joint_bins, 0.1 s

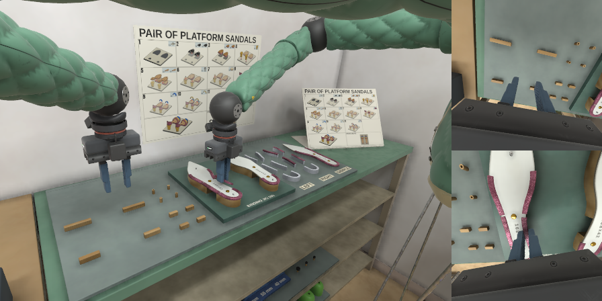R joints 90 16 -115 107 -98 66 -86, 627 102 78, 0 0 -100, -3 -100 0, 10. L joints 91 62 -110 109 83 -72 37, 709 382 131, 0 0 -100, -19 -98 0, 34. Torso joints 786. Camera 172 621 441, 61 -70 -37, -74 -67 4

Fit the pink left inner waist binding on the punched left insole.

128 128 128 128 128 128 129 13 128 128 128 128 128 128 128 78 128
